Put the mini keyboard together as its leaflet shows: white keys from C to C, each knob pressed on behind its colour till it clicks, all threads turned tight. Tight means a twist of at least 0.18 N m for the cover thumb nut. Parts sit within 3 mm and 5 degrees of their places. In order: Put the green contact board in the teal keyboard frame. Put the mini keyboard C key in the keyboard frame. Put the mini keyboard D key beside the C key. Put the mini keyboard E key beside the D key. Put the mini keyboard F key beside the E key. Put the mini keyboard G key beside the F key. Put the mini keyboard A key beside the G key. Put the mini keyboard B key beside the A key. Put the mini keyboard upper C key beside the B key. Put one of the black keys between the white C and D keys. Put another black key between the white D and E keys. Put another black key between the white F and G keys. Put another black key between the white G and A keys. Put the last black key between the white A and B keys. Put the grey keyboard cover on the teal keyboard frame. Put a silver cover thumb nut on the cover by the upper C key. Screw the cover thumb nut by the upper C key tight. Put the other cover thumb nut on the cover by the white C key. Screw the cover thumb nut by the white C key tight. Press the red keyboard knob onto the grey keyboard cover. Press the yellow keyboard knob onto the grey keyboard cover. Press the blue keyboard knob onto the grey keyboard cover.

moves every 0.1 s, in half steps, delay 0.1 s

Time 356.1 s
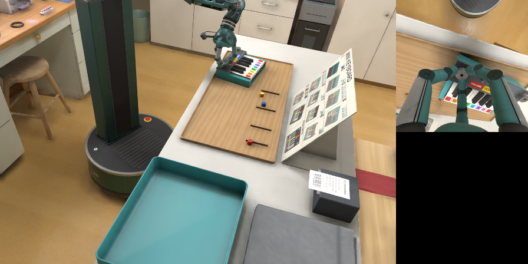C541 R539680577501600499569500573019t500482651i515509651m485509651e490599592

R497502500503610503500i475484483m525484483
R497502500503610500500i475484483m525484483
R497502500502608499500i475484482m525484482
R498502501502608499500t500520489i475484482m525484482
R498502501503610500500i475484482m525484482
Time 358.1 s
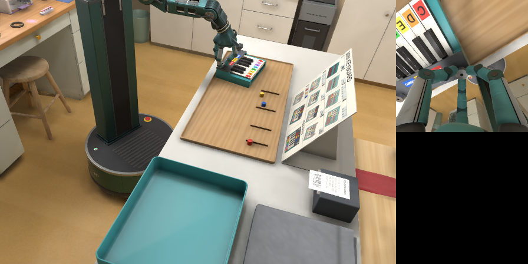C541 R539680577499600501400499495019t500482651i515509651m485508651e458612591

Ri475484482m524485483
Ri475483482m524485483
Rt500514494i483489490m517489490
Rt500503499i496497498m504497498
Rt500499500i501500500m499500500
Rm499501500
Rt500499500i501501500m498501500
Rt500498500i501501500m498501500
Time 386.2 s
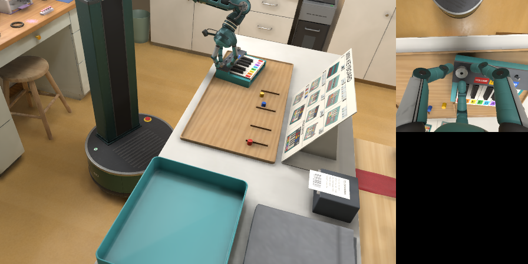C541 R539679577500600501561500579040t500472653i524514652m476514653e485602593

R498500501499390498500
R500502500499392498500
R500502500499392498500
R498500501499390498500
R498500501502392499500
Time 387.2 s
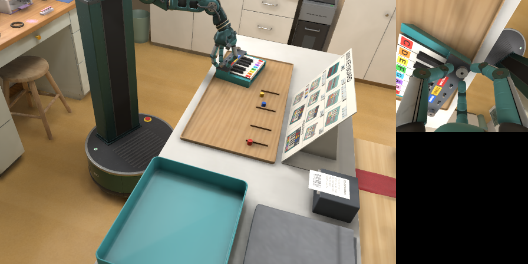C541 R539679577500600499407500536040t500472653i524514652m476514653e458612593

hold
hold
hold
R500502500
R498504501
hold
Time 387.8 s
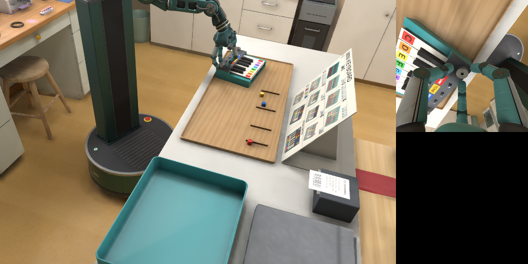C541 R539679577500600500406501535040t500472653i524514652m476514653e457613592

hold
hold
Rt500504500i497498500m504498500
Rt500510500i492495500m509495500
Rt500512500i490494500m510494500
Rt500505498i493496497m507496497
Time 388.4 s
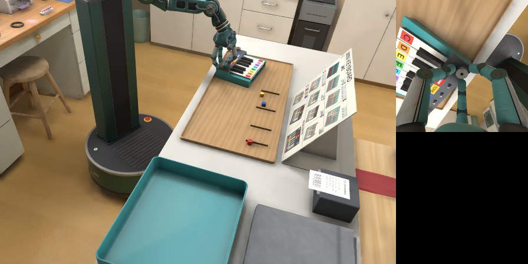C541 R539680577501600500406501535024t500480653i518510653m482510653e457613593

Rt500513493i484491490m516491490
Rt500519489i477486484m523487484
R498498501501512502500t500518491i480488488m520488488
R498498501501544502500t500518491i479488487m521488487
R498498501500574500500t500519490i478487486m521488486
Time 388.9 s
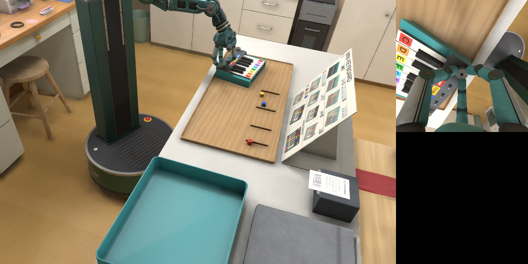C541 R539680577500600500410500543020t500481652i516509651m485509651e458613593

R498498501500592500500t500522488i475485483m525486483
R498498501500604500500t500524486i472484480m528484480
R498498501498608501500t500526485i471483478m529483478
R498498501498610501500i471483478m529483478
R498498501500610500500i471483478m529483478
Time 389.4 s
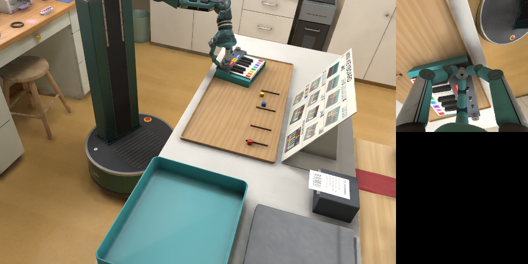C541 R539680577501600500479500598019t500482651i515509651m485509651e468610594

R498498501501610502500
R498498501501610502500
R500498503501608502500
R500496503501608502500
R500496503501610502500
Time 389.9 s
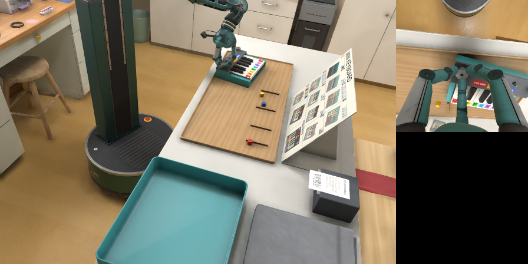C541 R539680577501600500574500567019t500482651i515509651m485509651e488601593

R500498500503610500500
R500496500502608499500
R500496500500608500500
R500498500502610499500
R502498499502610499500
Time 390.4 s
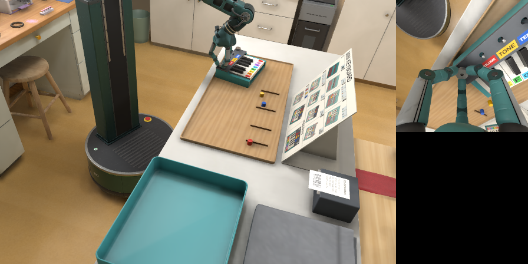C541 R539680577500600499592500460019t500482651i515509651m485509651e497593583

R502496499502608499500
R502496499502608499500
R502498499502610499500
R500498500500610497500t500525485i472482479m528482478
R500496500500608497500t500519490i478486486m522486486
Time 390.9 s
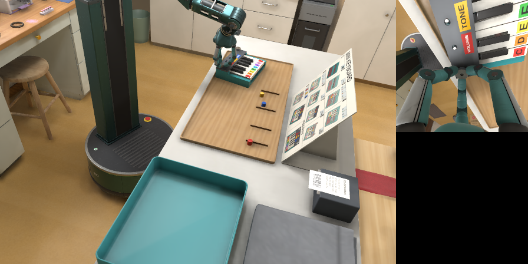C541 R539680577500600499512499401019t500482651i515509651m485509651e481603581

R500496500502608499500t500518490i479487487m521486486
R500498500500610500500t500521488i476485483m524484483
R500498500499610498500t500524486i473483480m528482479
R500498500499608498500t500525485i471482478m529481477
R500498500500578497500i471482478m529481477
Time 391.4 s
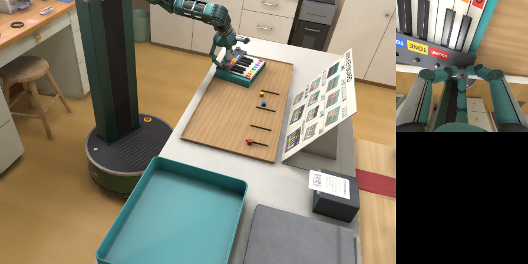C541 R539680577499600500421499438019t500482651i516509651m485509651e464611587

R500498500500534497500i471481478m529481477
Ri471482478m529481477
Ri471482478m529481477
Rt500522487i473483481m527483480
Rt500510495i487492493m513491493
Rt500499500i500500501m500500501
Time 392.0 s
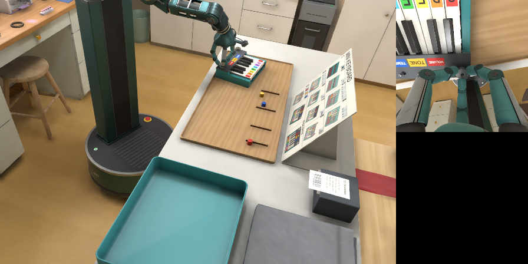C541 R539680577500600500413500450019t500482651i516509651m485509651e461611588

Rt500499500i501500500m499500500
Rt500499500i501501500m499501500
Rt500499500i501501499m499501499
Rt500497499i503502499m498501499
Rt500493500i505503500m494503500
Rt500494501i505503501
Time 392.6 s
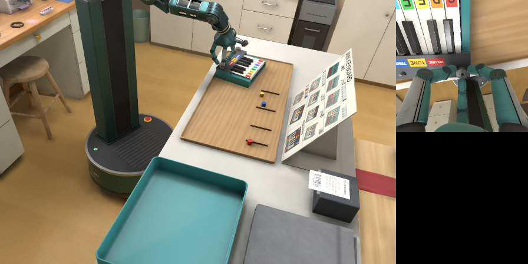C541 R539680577500600500413500450029t500477651i520512651m480511652e461611588

Rt500496501
Rt500498501i502501501
R499500498500470500500
R499500498500430500500
R502498499500436500500
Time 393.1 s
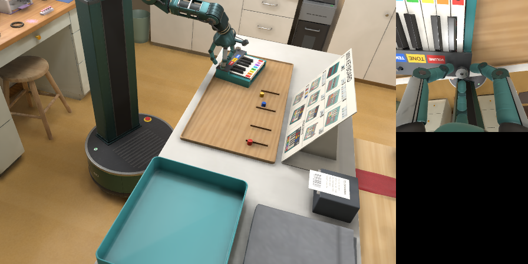C541 R538680577500600500428500430038t500472652i523514652m476514652e465610587

R503498500500472500500
hold
R498500501
Rt500501500i499500500
Rt500507500i494497500m505497500
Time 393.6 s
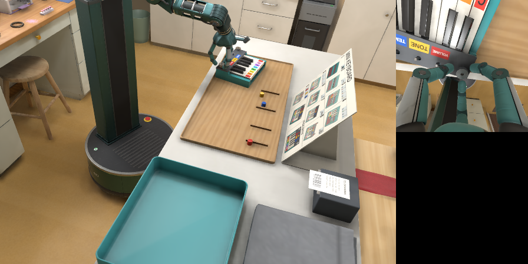C541 R539680577501600500438500422038t500473652i523514652m476514652e467610586

Rt500512500i490494500m510494500
hold
Rt500505498i493496497m507496497
Rt500513492i483490489m516491490
Rt500520488i474485482m524486483
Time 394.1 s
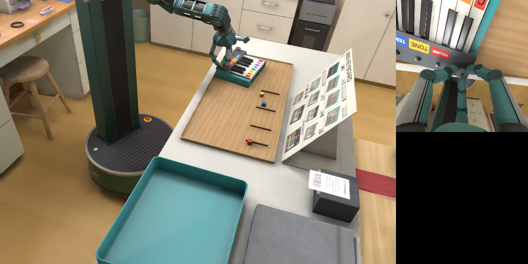C541 R539680577500600500437500422021t500482652i516509652m484509652e467610586

Rt500521488i473485481m525486483
Rt500525485i469482476m529483478
hold
Rt500525485i469482476m530483477
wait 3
R499496498
hold
hold
R500496500500516500500
R500496500500530500500
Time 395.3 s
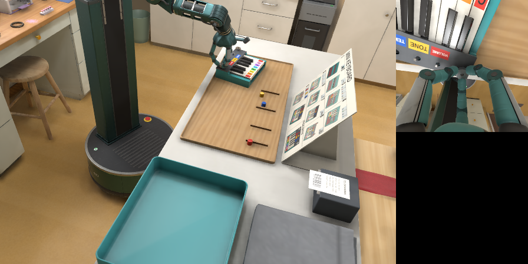C541 R539680577500600500436500423019t500483651i515509651m485509651e467610586

R500496500500536500500
R500496500500536500500
R499496498500524500500
hold
hold
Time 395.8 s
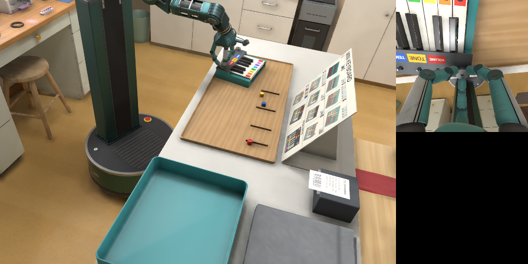C541 R539680577500600500419500442019t500483651i516509651m484509651e463611588

R497496500500530500500
R497496500500558500500
R498496501499568498500
R497504503500564500500t500517489i474485479m527484479
R498506501502542499500
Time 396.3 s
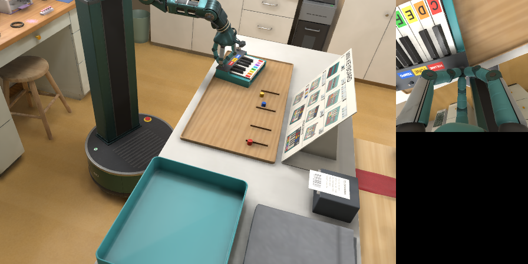C541 R539679577500600499402500478011t500489648i512507650m486508650e459612590

Ri472484478m528484479
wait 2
Rt500516490i475486481m526485481
Rt500504497i488493492m513493492
Rt500490502i505503500m497502500
Rt500485504i511507503m490506503
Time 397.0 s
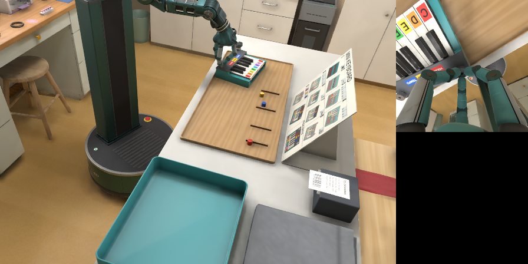C541 R539679577501600500401501489012t500488649i512507650m486508650e457612591

Rt500483505i513508503m489507503
Rt500490503i512507503m488507504
Rt500498501i504502501m496502501
Rt500501500
Ri498499499m502499499
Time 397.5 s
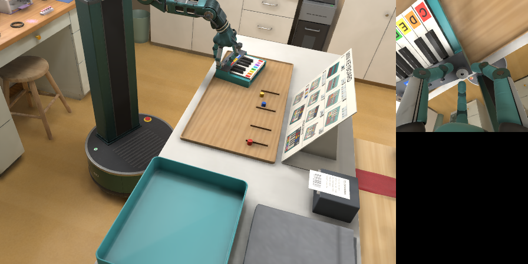C541 R539679577501600500400501490041t500472653i525514653m475515653e457612591

R500500500t500501499
Ri499499500
hold
hold
hold
hold
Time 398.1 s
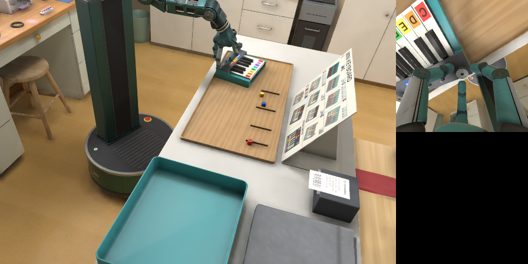C541 R539679577501600500400501490038t500473652i524514653m476514652e457612591

R499502498
hold
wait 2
R498488501t500504500i497498500m504498500
R496478498498502501500t500506498i491495496m508495497
R491478482498504501500t500501500i498499500m501499500
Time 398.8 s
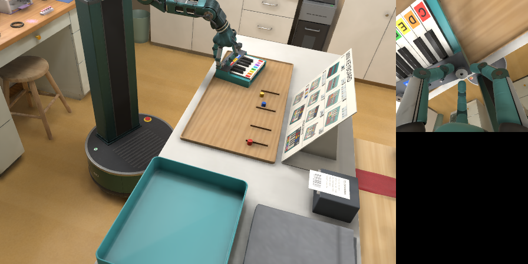C541 R539678577501600500400501490034t500475652i522513653m478513652e457613591

R483484460500506500500t500503499i495497498m504498498
R467490431500510500500t500510496i488493494m512493494
R455496410500512500500t500500501i499500500m501500500
R449498399501514502500t500504499i495497498m506497498
R449500395500516503500t500494503i508505504m492504504
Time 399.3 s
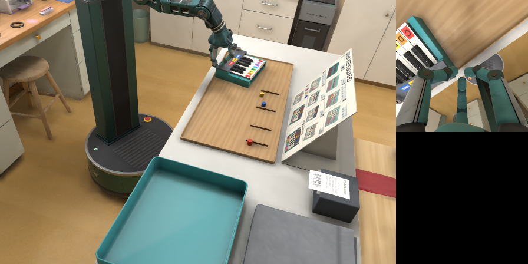C541 R532675563501600500400501498014t500483650i512507648m487507648e454613589

R450500394498516501500
R449500395498516501500
R450500397498516501500
R450500397498514501500
R453498404498514501500
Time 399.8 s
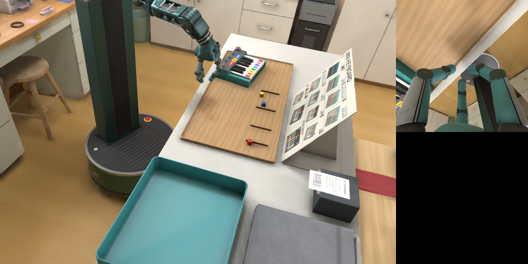C541 R516675531500600500401500514029t500477653i519511652m480512652e454612580

R459498415498512501500
R467500434498510501500
R476500455498508501500
R488498476
hold
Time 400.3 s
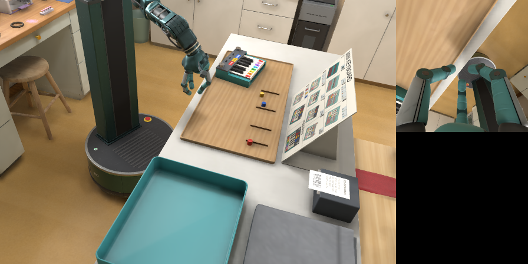C541 R507675512500600500403500524030t500477653i520511652m480512652e456610572

hold
hold
hold
hold
R501502502
hold
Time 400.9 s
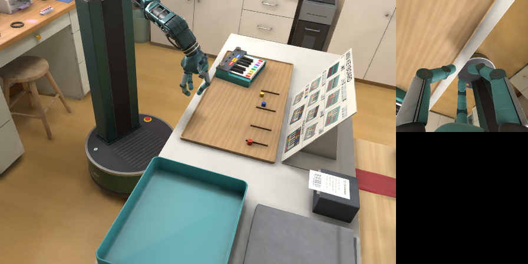C541 R507675512499600500403499524030t500477653i520511652m480512652e456610572

R501500502
hold
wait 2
B506500500
B517500500
B530500500
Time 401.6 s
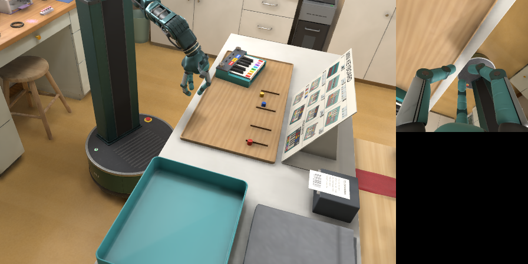C541 R509674511500600499403500524030t500477653i520511652m480512652e458610570

B541500500
B550500500
B556500501
B561500501
B563500501
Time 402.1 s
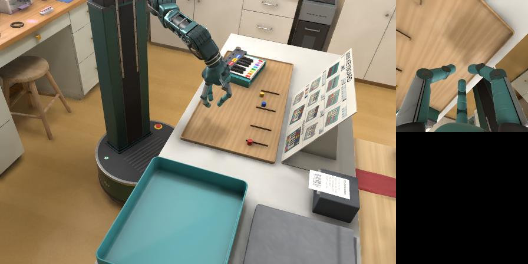C541 R528675494499600500403499523030t500477653i520511652m480512652e474610556

B563500500
B560500500
B555500500
B547500500
B537500500
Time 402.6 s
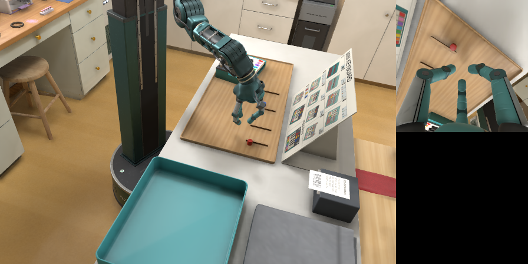C541 R553675472499600500403499523030t500477653i520511652m480512652e499610534

B527500501
B515500501
hold
hold
hold
